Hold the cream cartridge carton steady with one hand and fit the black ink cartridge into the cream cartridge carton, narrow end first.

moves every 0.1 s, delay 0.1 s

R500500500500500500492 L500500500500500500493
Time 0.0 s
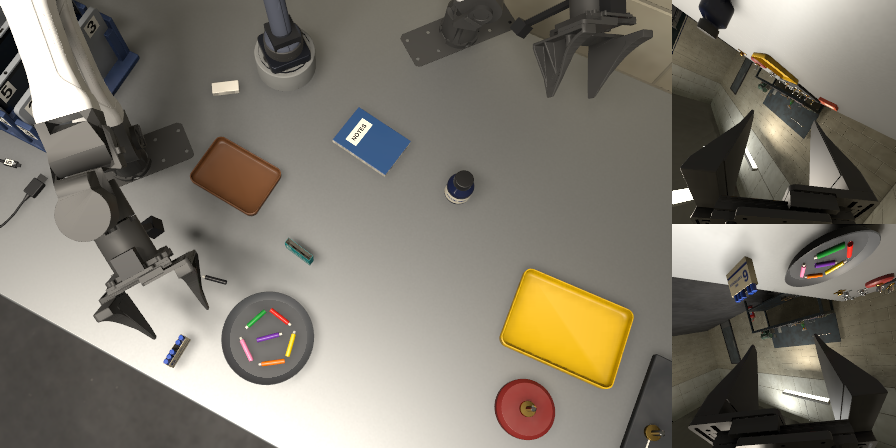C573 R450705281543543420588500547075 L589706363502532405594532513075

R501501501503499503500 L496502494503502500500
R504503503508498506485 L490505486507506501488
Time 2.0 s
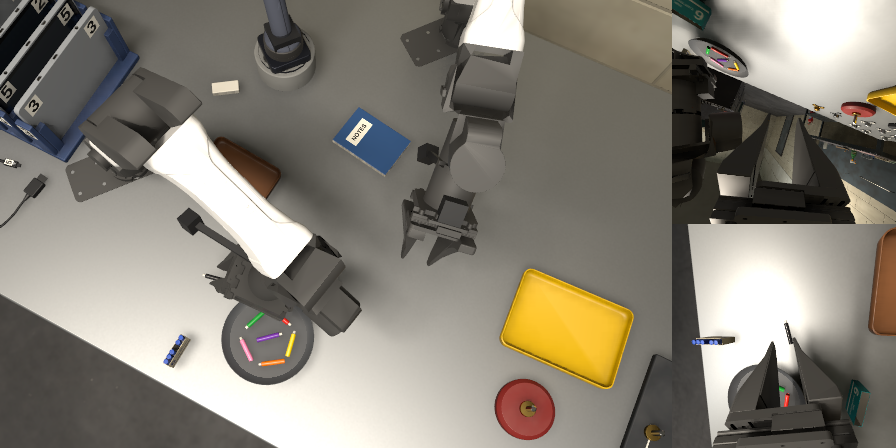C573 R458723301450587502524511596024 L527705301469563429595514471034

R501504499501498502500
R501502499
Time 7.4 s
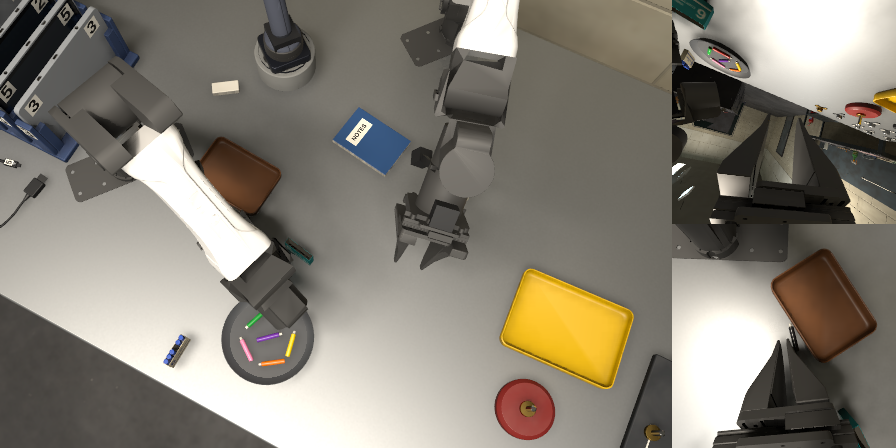C573 R456729328474587542577492564012 L526705300469564429595514471034

R512493497493499501500
R509498497494499501500
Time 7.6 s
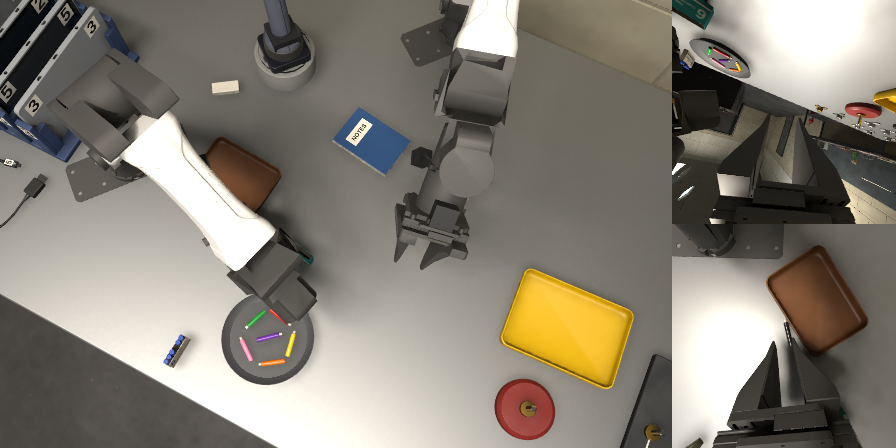C573 R458727327473589538576496565021 L526705300469564429595514471034

R505501498
R503502499
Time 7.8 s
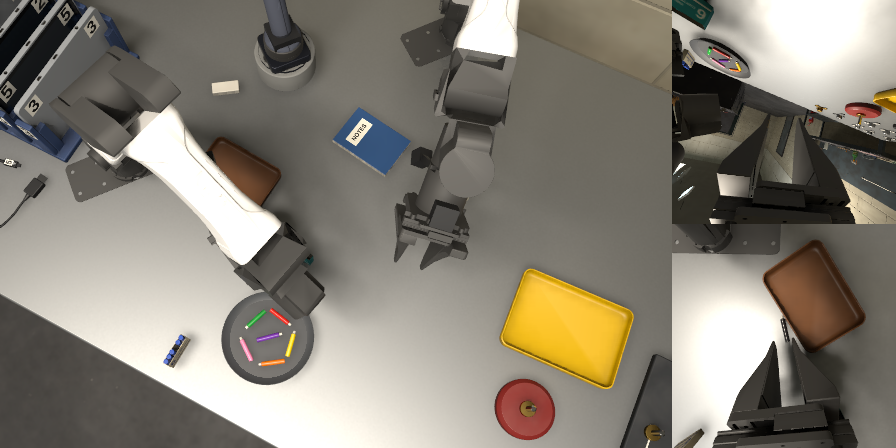C573 R459727327472589535576498565021 L526705300469564429595514471034

R502502499
R501502498
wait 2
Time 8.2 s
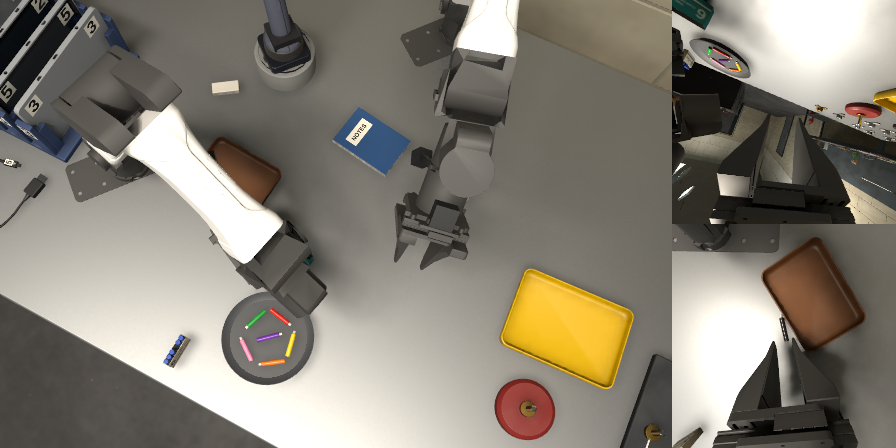C573 R459728327472589535576498565021 L526705300469564429595514471034

hold
R498508500500500501500
R496514502501500502500
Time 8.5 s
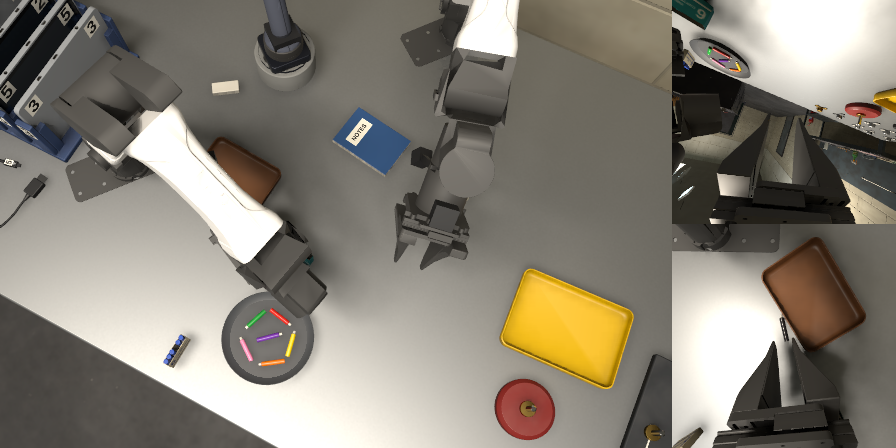C573 R459728327472589535576498565021 L526705300469564429595514471034

R495515505
R495511506
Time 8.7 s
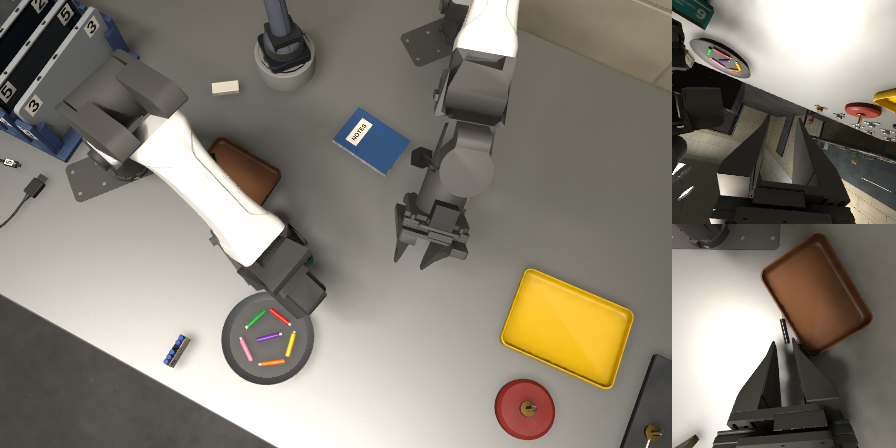C573 R458731328471588536576498565021 L526705300469564429595514471034

R496508505
R497507504500500500492
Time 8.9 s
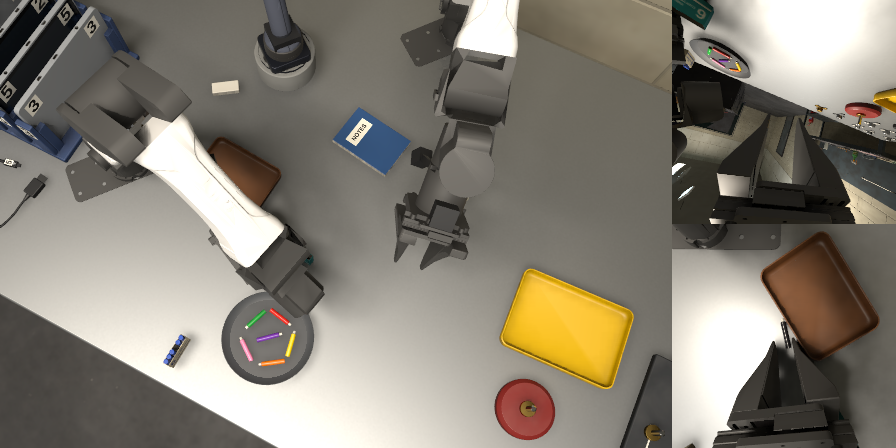C573 R458732328471589536576498565021 L526705300469564429595514471034

hold
R498508505501500500493
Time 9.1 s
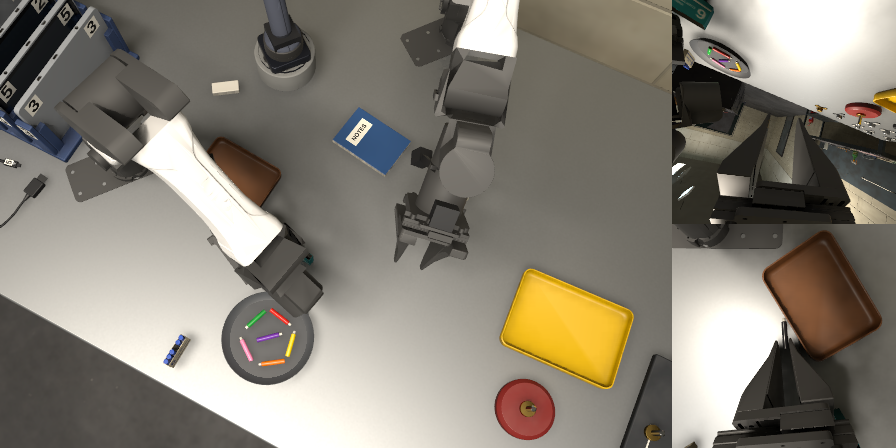C573 R458732328471589535576498565013 L526705300469564429595514471034

hold
R501507506503501500497
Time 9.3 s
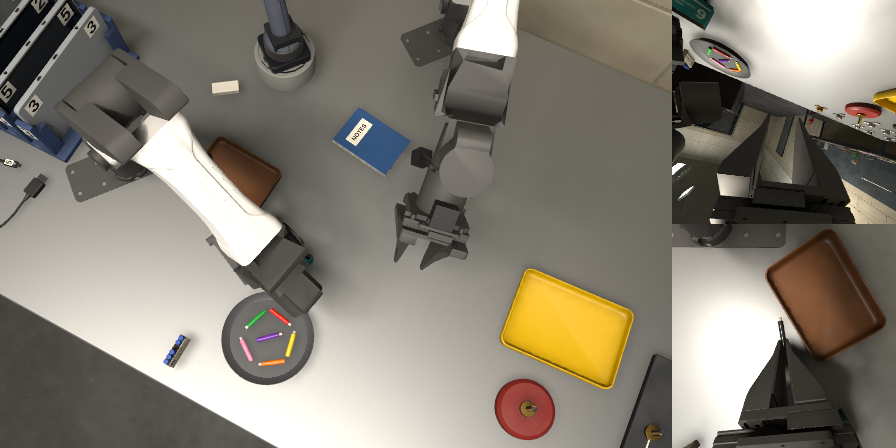C573 R457732327470589534575500566006 L526705300469564429595514471034

hold
R501507506502501499500
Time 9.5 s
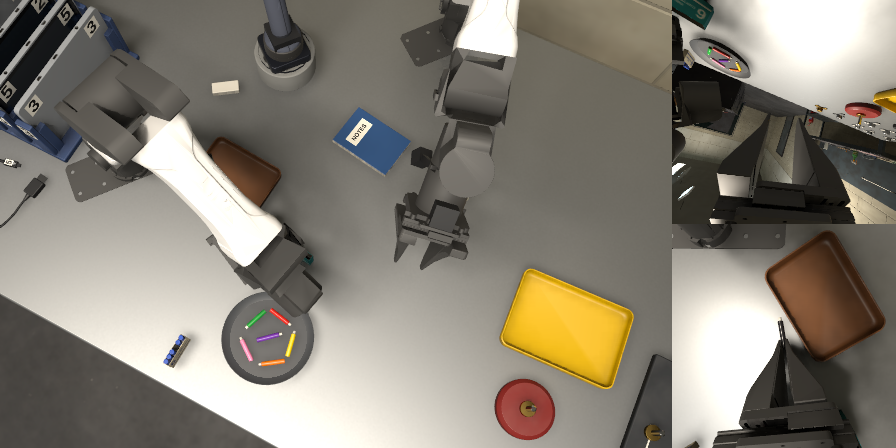C573 R457732328470588536575499566005 L526705300469564429595514471034

R501508504501501499507
hold
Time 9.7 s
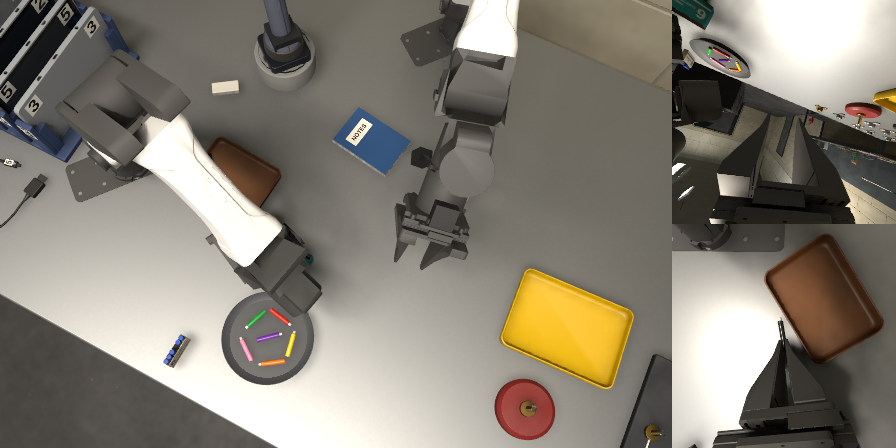C573 R457732328470588536576499565006 L526705300469564429595514471034

hold
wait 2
R502497497502500496500 L491499496500501499500
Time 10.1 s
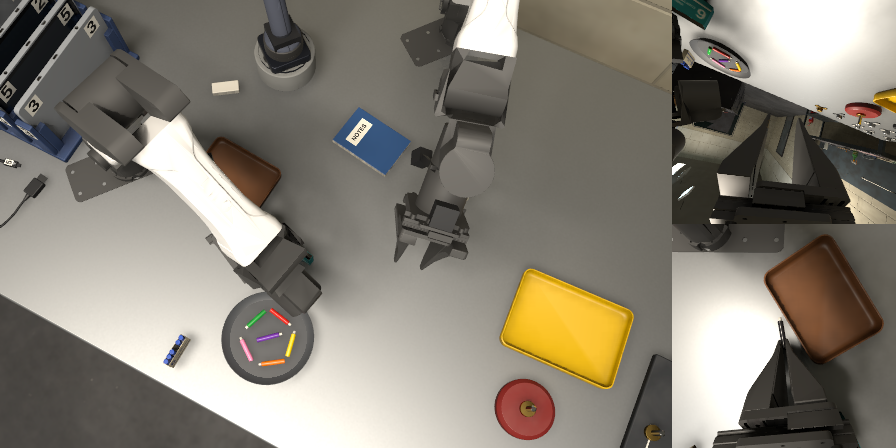C573 R457732328470588536576499565006 L526705300469564429595514471034

R502485490503499492500 L480498491499502499500
R500473473505497484500 L467496484499503498500
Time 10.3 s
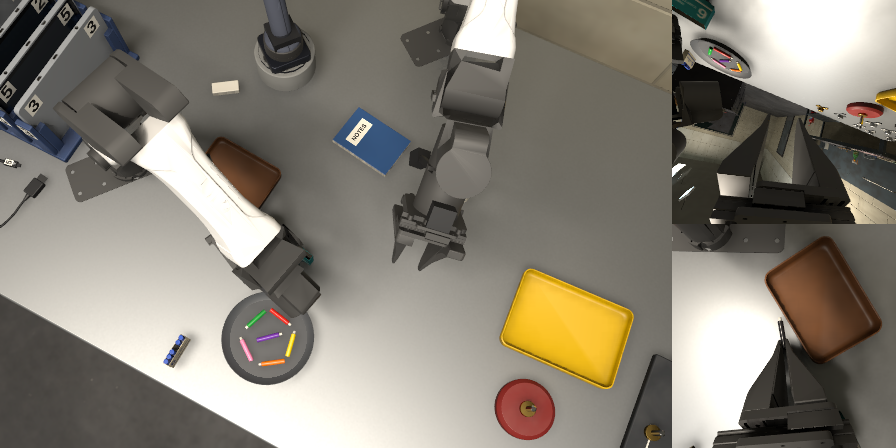C573 R456730327473588539575494566006 L522705299468563430594513469034

R497467456505496475500 L459497481499504498500
R491469447504494470500 L454499480499505498500
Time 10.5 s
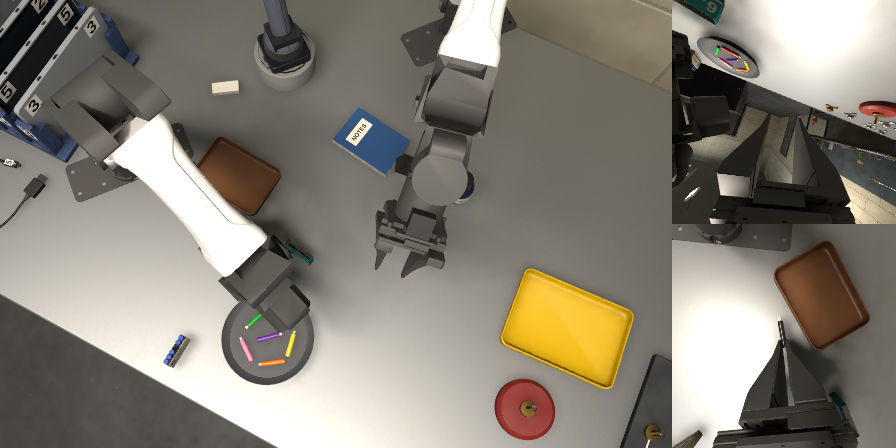C573 R456724319486590541571480567006 L515704295467563430594512467034

R485475447501493468500 L454503483499505497500
R481480450498492468500 L453506485499504497500
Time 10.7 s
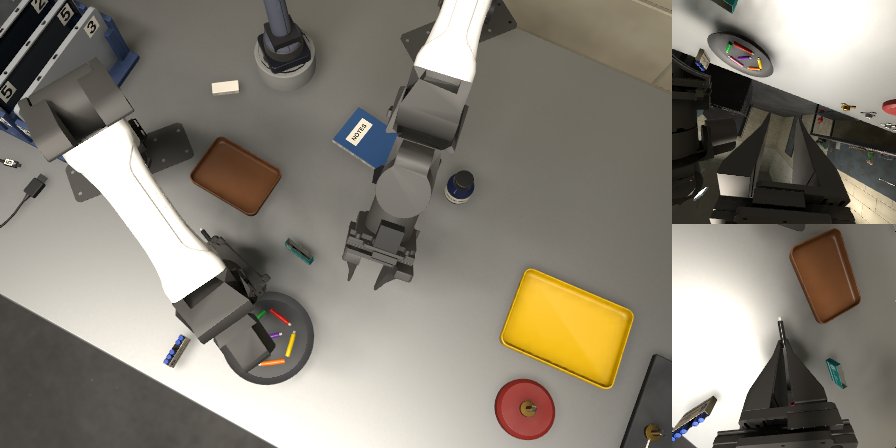C573 R453719308504591542562465570006 L506704292466563430592510463034

R479483453494492469500 L451508487499504497500
R480485458490492470500 L450510489499504498500
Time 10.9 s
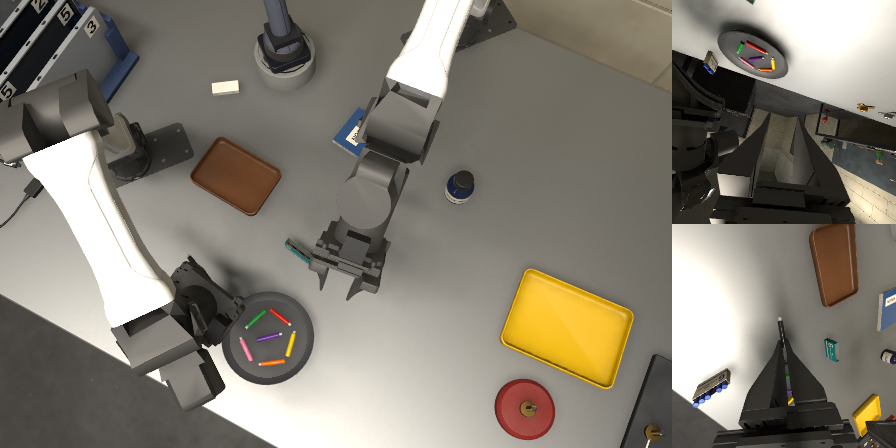C573 R450717301517590540553458574006 L499704290465563430592508461034

R480488462487492471500 L449511491498504498500
R481489466484493472500 L450515493498504498500
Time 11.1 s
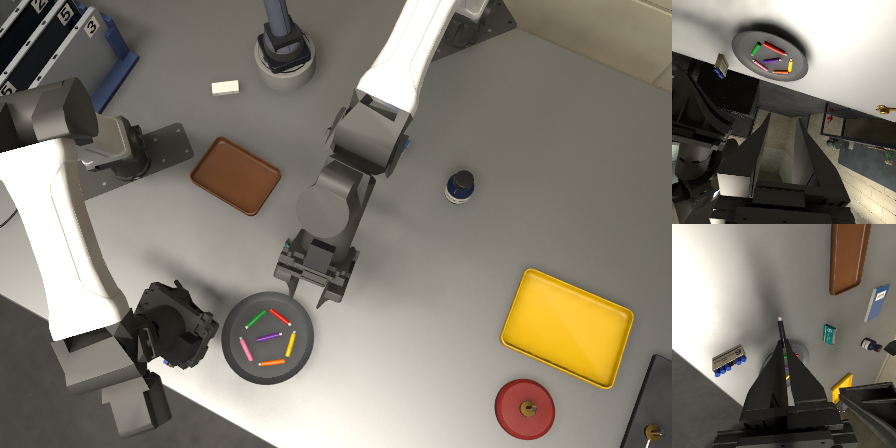C573 R445715291536587533536454581006 L486707288463562431590506458034

R482490469482493473500 L451518493498504498500
R485491473479494475500 L452519494498504498500
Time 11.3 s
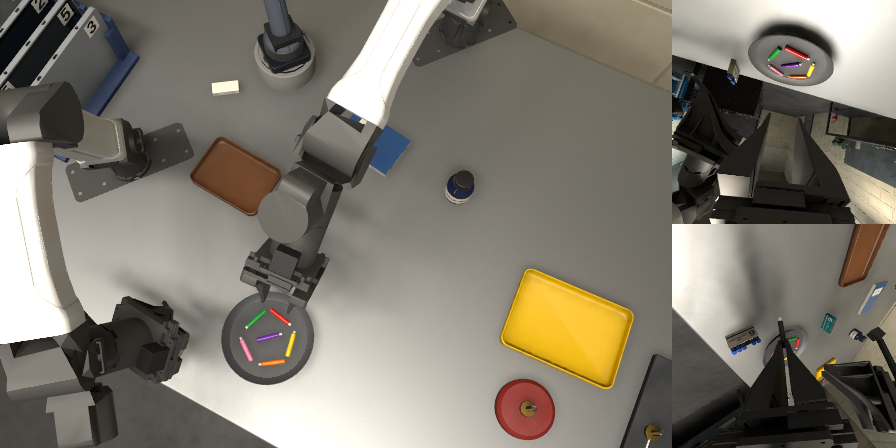C573 R441713285551583525524459588006 L477710286462562431589505455034

R488491475477494476500 L452519496498504498500
R491491480476495477500 L452520498498504498500
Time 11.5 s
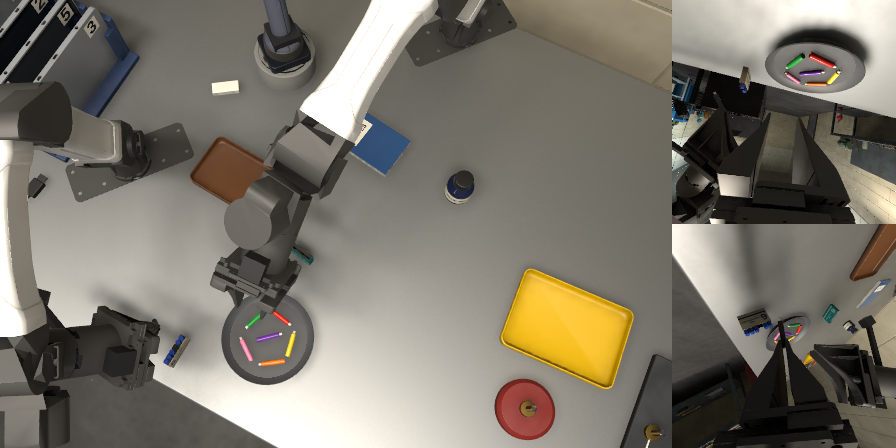C573 R439712280563577515515470594006 L468713286461561431588503453034

R494493484476495477500 L452522499498504498500
R498496491478497480500 L458523500499504498500
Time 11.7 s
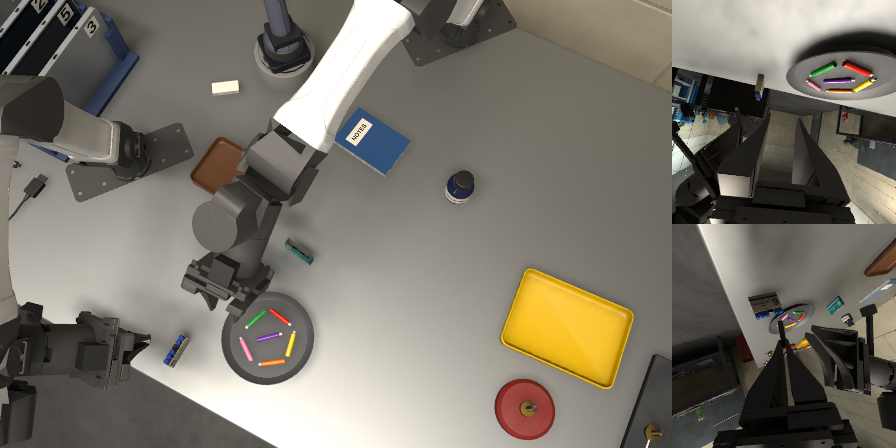C573 R437710276574567505508484598006 L458717285459560431587501450034

R502499497482498483500 L467522500499503499500
R504500501486499487500 L477518499500502499500
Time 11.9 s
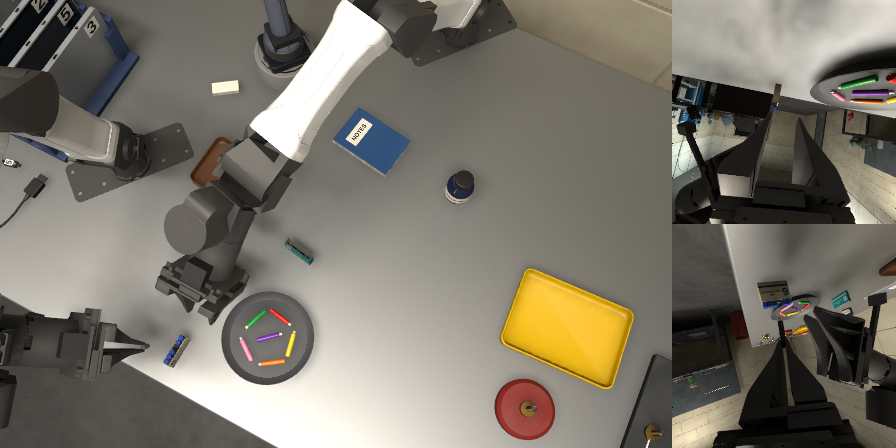C573 R438710276581559498505496600006 L451720285458560432585500448034

R504501503490499491500 L485514498500501499500
R503502503494500495500 L491509498
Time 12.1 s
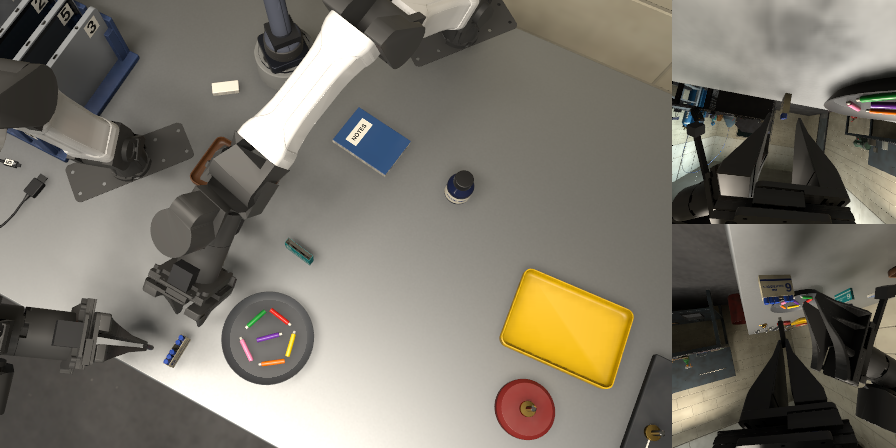C573 R439711276585553495505502600006 L448723285458560432585500447034

R502502502497500497500 L497507498
hold
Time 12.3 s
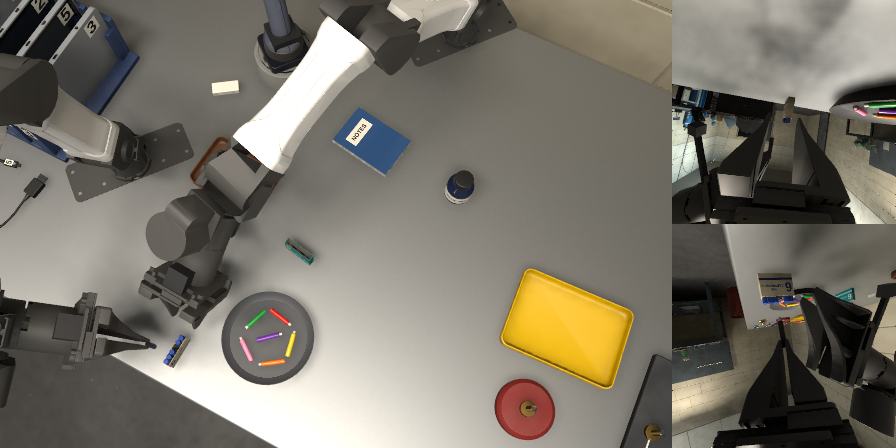C573 R439711277586551494505504600006 L447724284458560432585500447034

hold
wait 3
R502501500 L499503495
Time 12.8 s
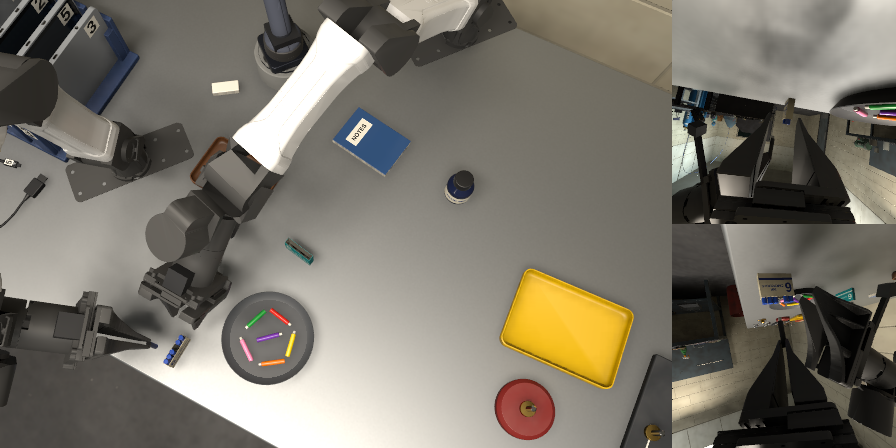C573 R439711277586551494505504600006 L447724285457560432585500447034

R505502500 L500504491
R507503501 L499505489501500498500
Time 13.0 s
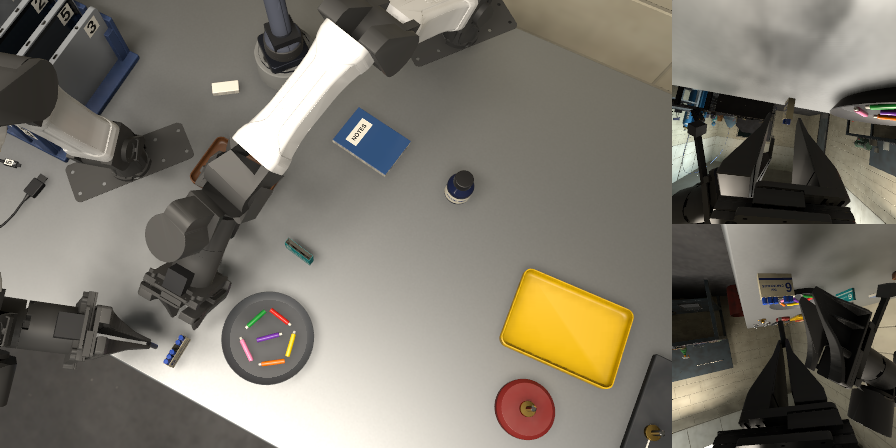C573 R440712277586551494505504600006 L447724283458560432585500447034

R511503501500500499500 L502506487501500498492
R511504502 L503507487
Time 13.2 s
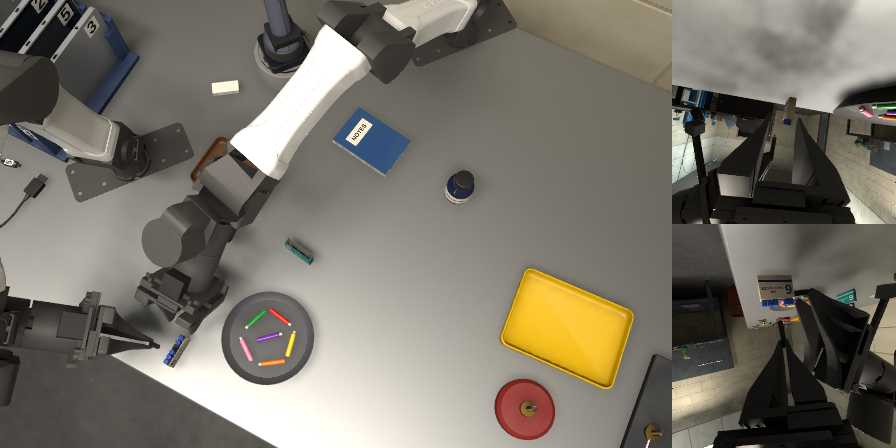C573 R441713277586551494505504600006 L446724281458560432585499447032

R509504502 L504509490501500499493
R506504501 L502507494
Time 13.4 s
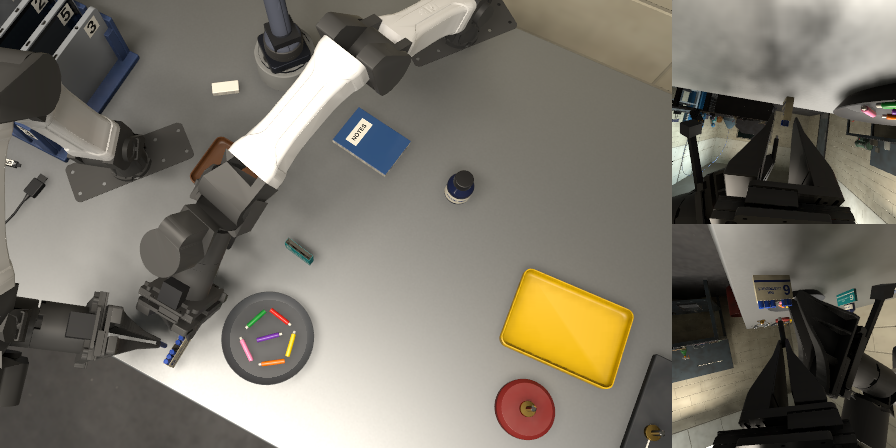C573 R443714277586550494505504600006 L447725279458560432585499447019

R504502500 L500505498500500499500
R503501500
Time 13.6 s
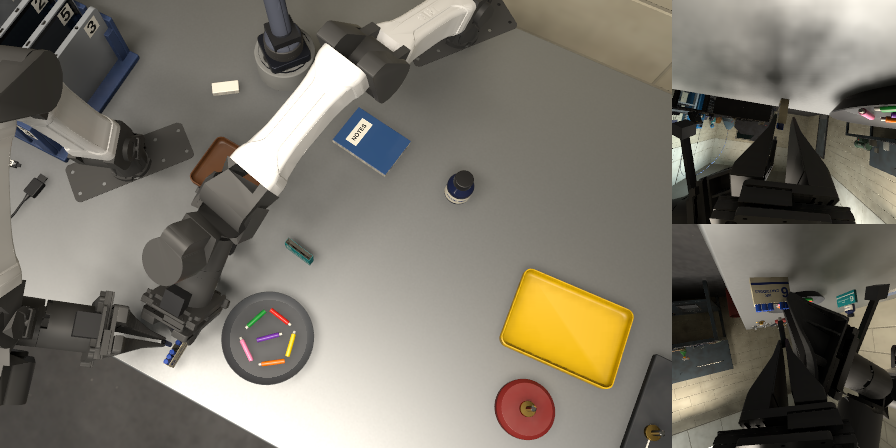C573 R444715277586550494505504600006 L447726278459561432585499447019

L502504498
hold
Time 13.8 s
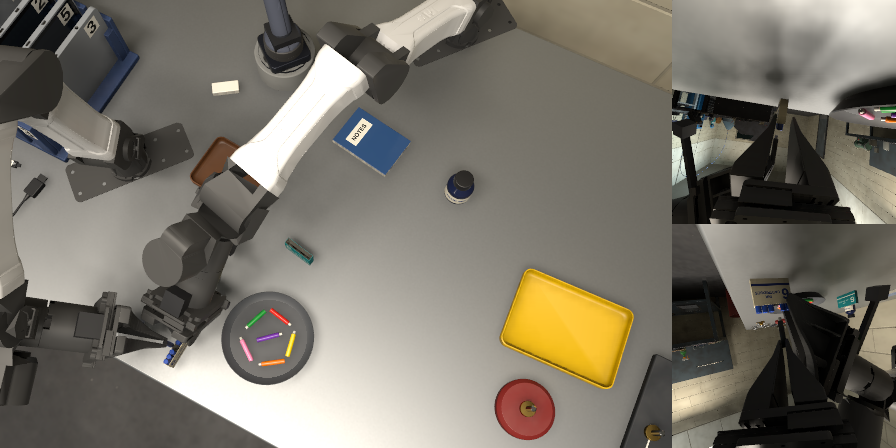C573 R444715277586550494505504600006 L447726278459560432585498447019

L500504501501500499495
L500503500
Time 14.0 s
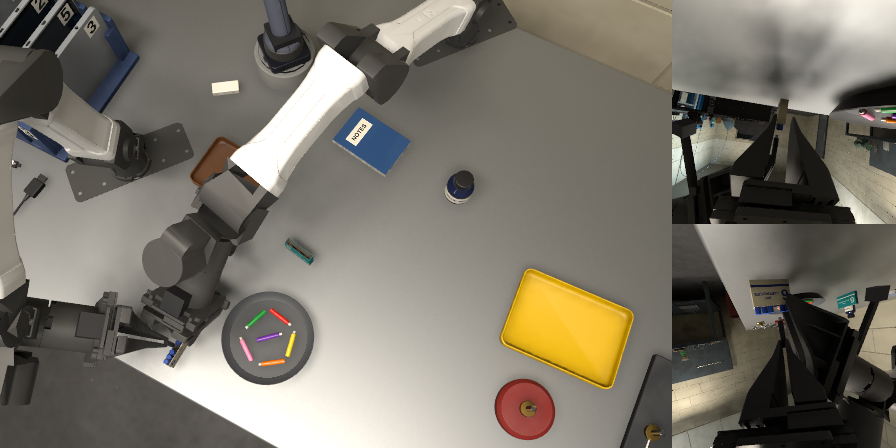C573 R444715277586550494505504600006 L447726278459561432585498447019

L501503499
hold
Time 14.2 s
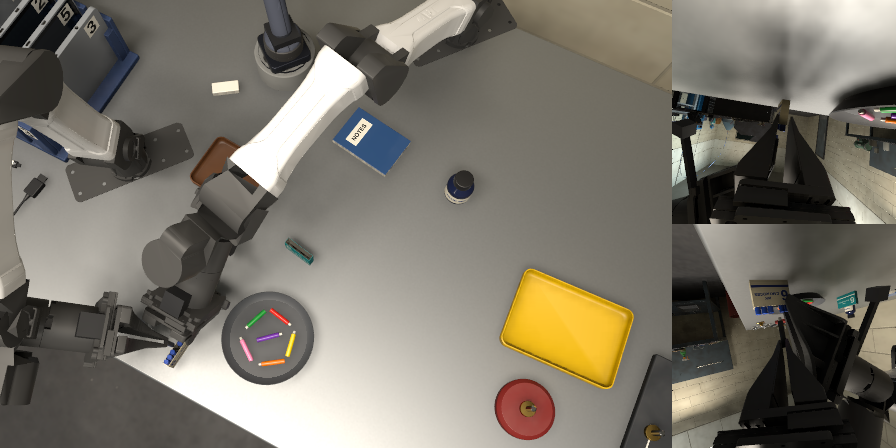C573 R444715277586550494505503600006 L447726278459561432585498447014

L501504500500500500495
hold
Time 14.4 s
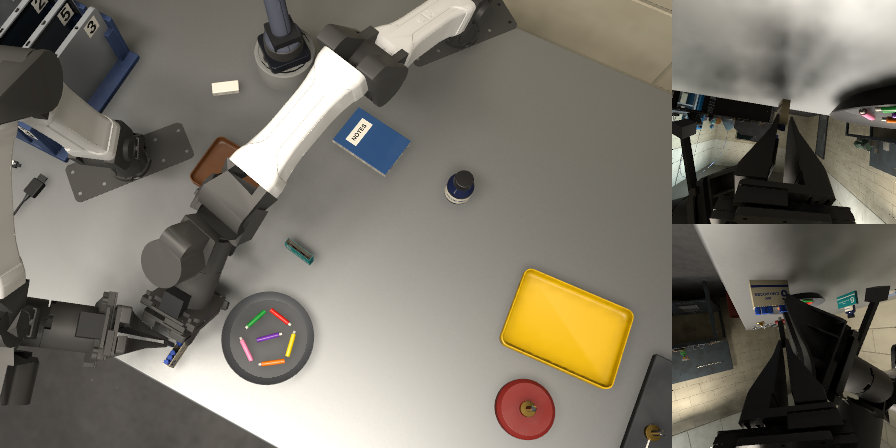C573 R444715277586550494505503600006 L447726277459561432585498447010

L501505502501500499497
L502505502
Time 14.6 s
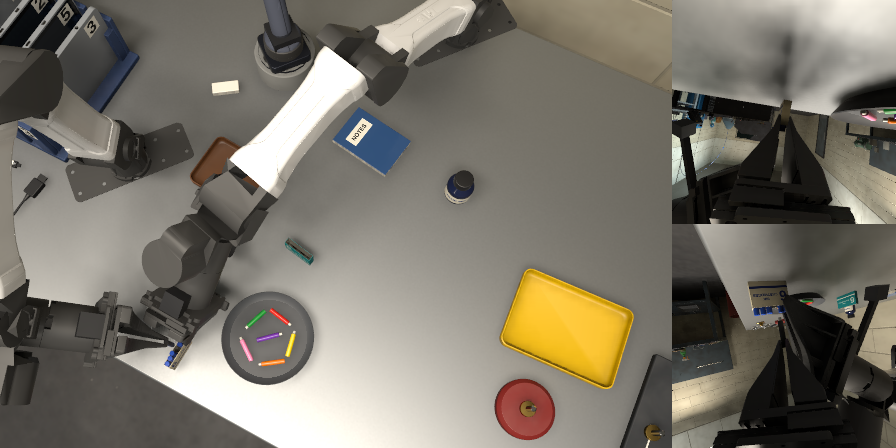C573 R444715277586550494505503600006 L447726277459560432585499447009

L504504500501500499500
hold
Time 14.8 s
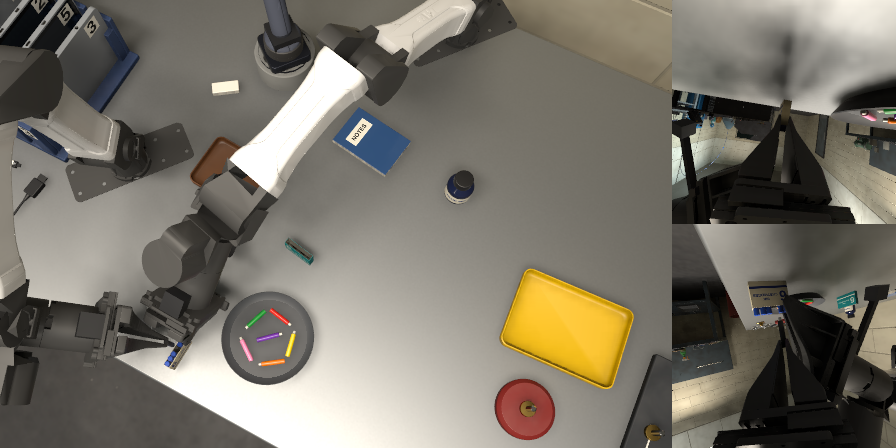C573 R444715277586550494505504600006 L447726277459560432585499447009

hold
R502501499500499500500
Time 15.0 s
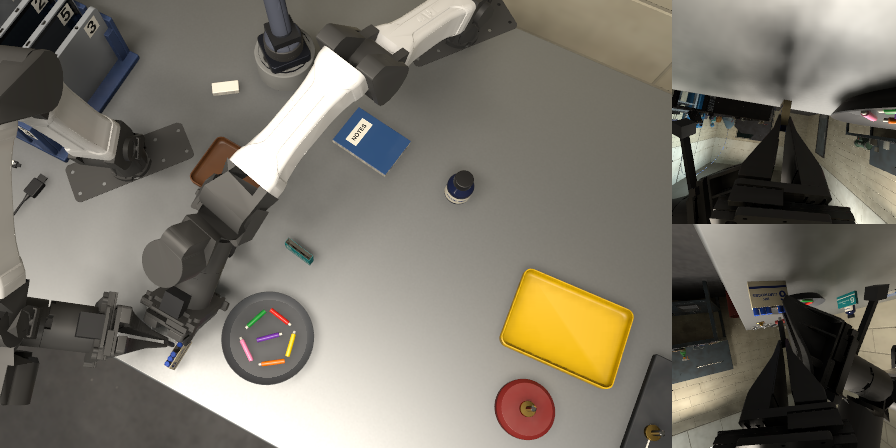C573 R444715277586550494505503600006 L447726277459560431585499447009

R503504497500500501500 L502504502
R502505496500500501500
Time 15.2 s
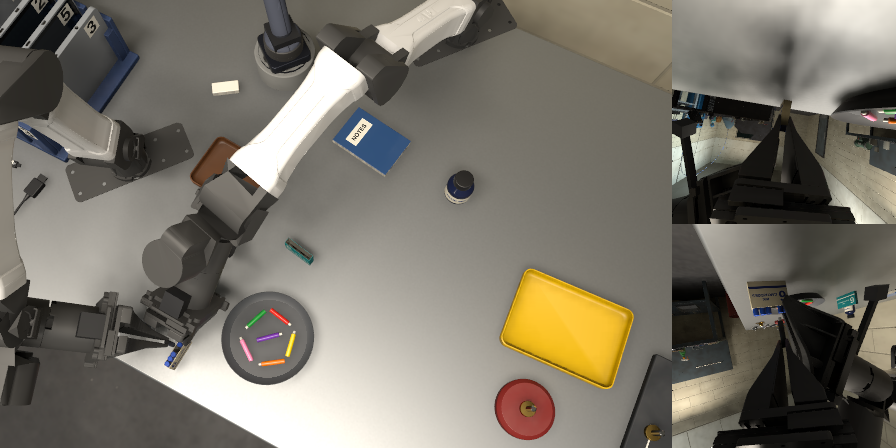C573 R445716277586551494504503600006 L446726277458560431585498447009

R501505497
hold
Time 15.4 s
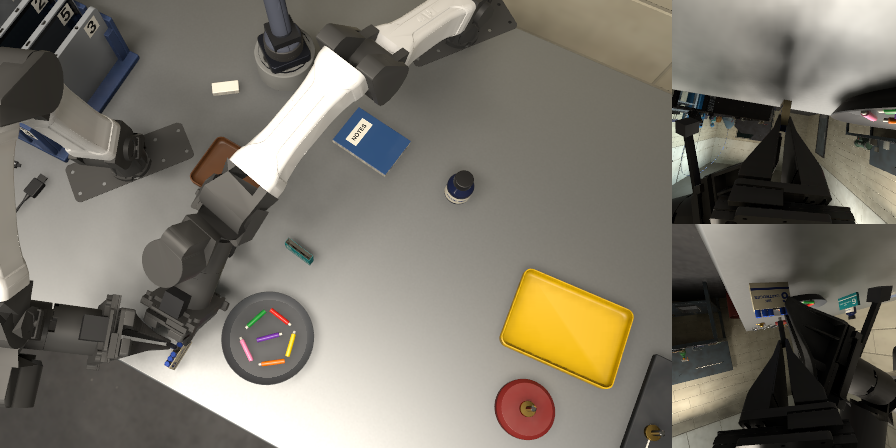C573 R445716277586551494505503600006 L447726277459560431585498447009

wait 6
R500502498499500500500
R499503497
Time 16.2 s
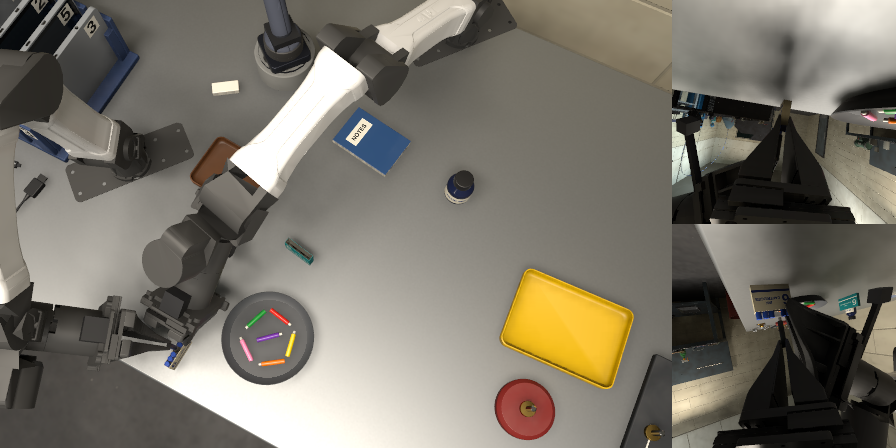C573 R445717276586551494505503600006 L447726277459560431585498447009

R500504499499500499500
R501505500
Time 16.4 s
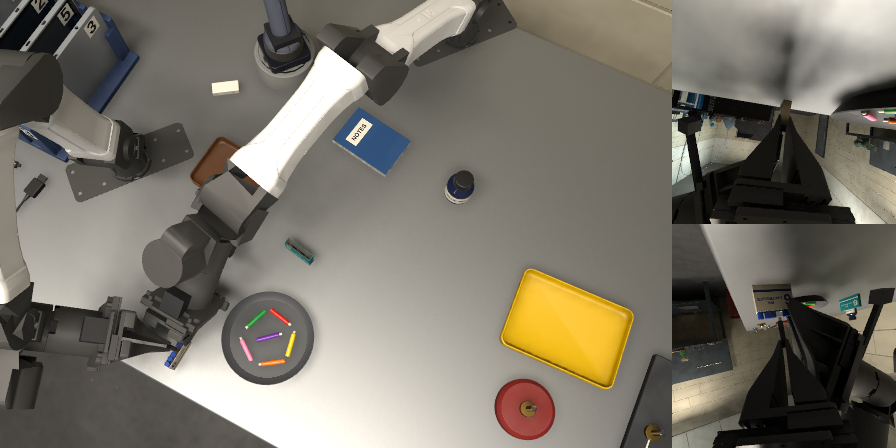C573 R444717276586551494505504600006 L447726277459560431585498447009

R501506500
R500506500
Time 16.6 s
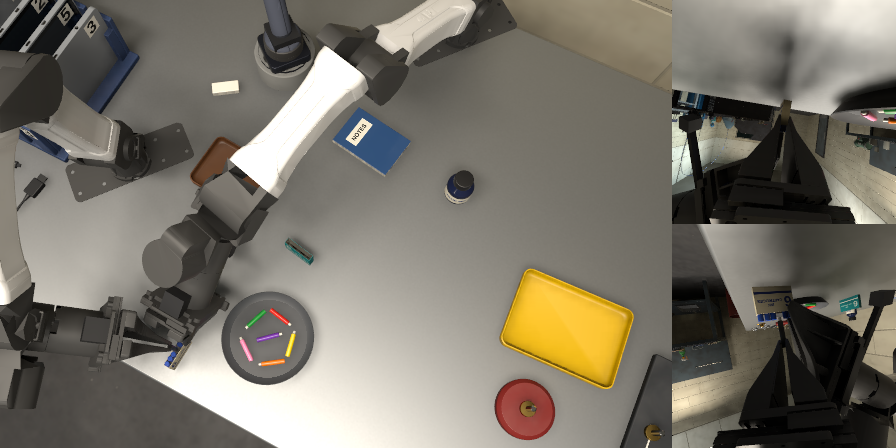C573 R445718276586550494505505600006 L447726277459560431585498447009

R499507500500500500500
R500508501
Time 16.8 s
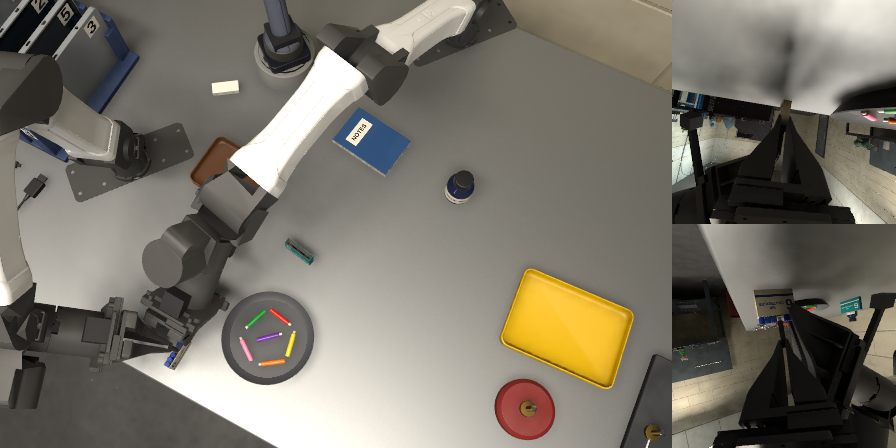C573 R445719276586551493505505600006 L447726277459560431585498447009

R499509500
R499509501
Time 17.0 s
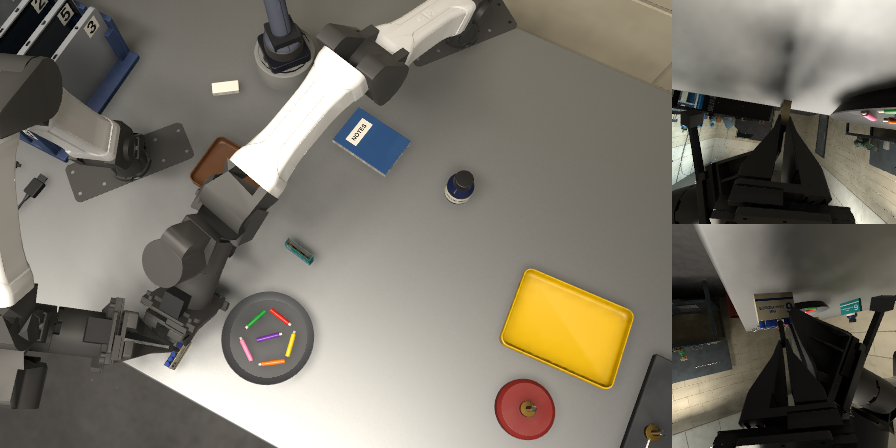C573 R445720276586550493505505600006 L447726277459560431585498447009

R499510500
R499512500
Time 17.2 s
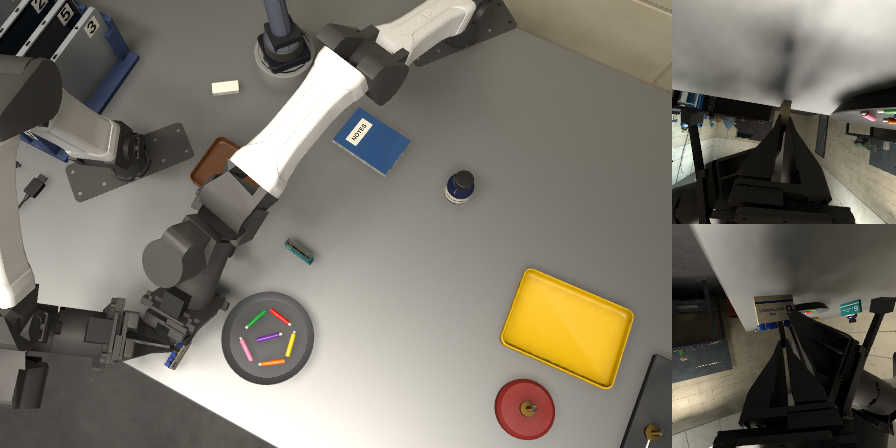C573 R445720276586550493505505600006 L447726277459560431585498447009

hold
R499505500
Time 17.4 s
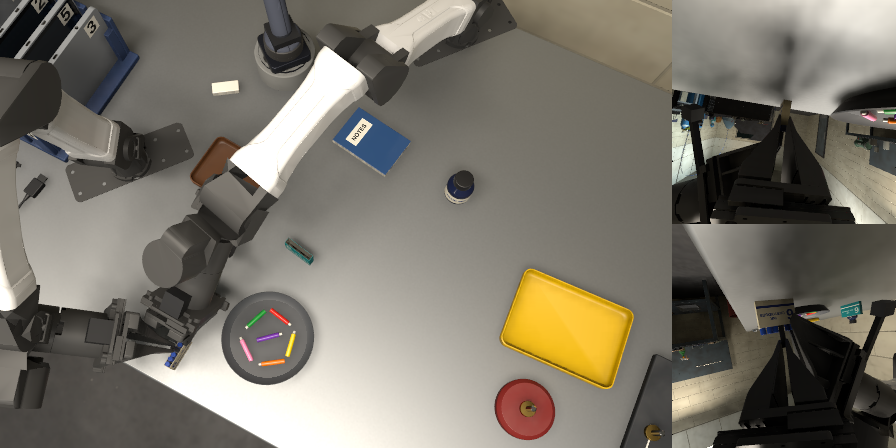C573 R445723276587550494505504600006 L447726277459560431585498447009

hold
hold
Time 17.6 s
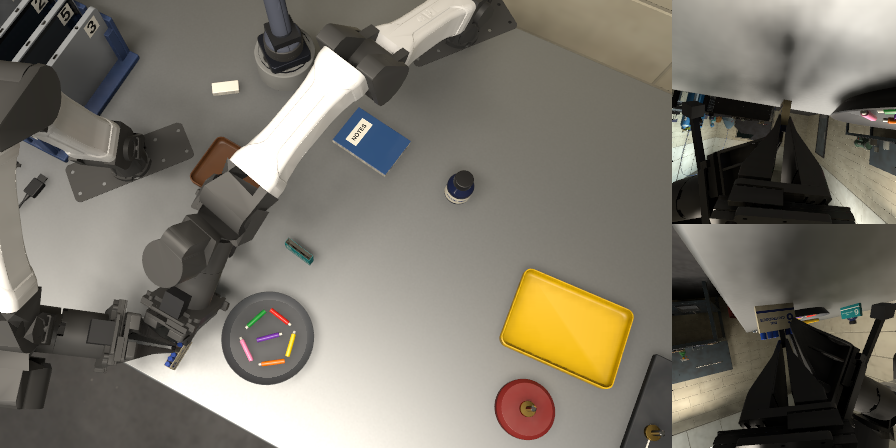C573 R445723276587550494505505600006 L447726277459560431585498447009

hold
R499502500500500501510
